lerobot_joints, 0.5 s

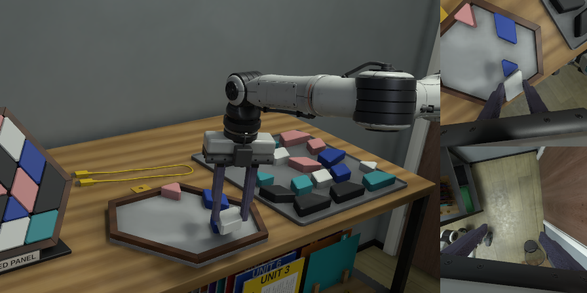R joints -40 125 36 75 118 -88 6, 483 -473 226, 0 0 -100, 0 -100 0, 128. L joints 70 123 -86 110 -84 74 -24, 185 595 69, 0 0 -100, -20 -98 0, 46. Torso joints 328. Base. Camera -821 1101 692, 83 -39 -39, -37 -92 11
{"right_j1.pos": -40.1, "right_j2.pos": 125.0, "right_j3.pos": 36.0, "right_j4.pos": 74.8, "right_j5.pos": 117.6, "right_j6.pos": -88.1, "right_j7.pos": 6.3, "right_grip.pos": 100, "left_j1.pos": 69.7, "left_j2.pos": 123.1, "left_j3.pos": -85.5, "left_j4.pos": 110.5, "left_j5.pos": -83.6, "left_j6.pos": 74.4, "left_j7.pos": -24.5, "left_grip.pos": 36, "t1.pos": 327.7, "forward.pos": 0.0, "left.pos": 0.0, "turn_left.pos": 0.0}

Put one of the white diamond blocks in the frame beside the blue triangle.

{"right_j1.pos": -40.1, "right_j2.pos": 125.0, "right_j3.pos": 36.0, "right_j4.pos": 74.8, "right_j5.pos": 117.6, "right_j6.pos": -88.1, "right_j7.pos": 6.3, "right_grip.pos": 100, "left_j1.pos": 69.0, "left_j2.pos": 121.8, "left_j3.pos": -89.4, "left_j4.pos": 109.9, "left_j5.pos": -85.0, "left_j6.pos": 70.0, "left_j7.pos": -24.1, "left_grip.pos": 28, "t1.pos": 327.7, "forward.pos": -0.2, "left.pos": 0.0, "turn_left.pos": 0.0}
